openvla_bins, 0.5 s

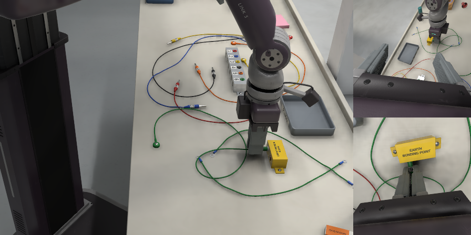R 159 57 996, -3 80 60, 4 60 -80, 8. L 134 -280 1027, 51 82 -24, -85 52 -3, 94. Camera 1524, 3 -80 -60

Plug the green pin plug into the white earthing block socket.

122 128 128 128 128 128 0 129 128 128 128 128 128 255
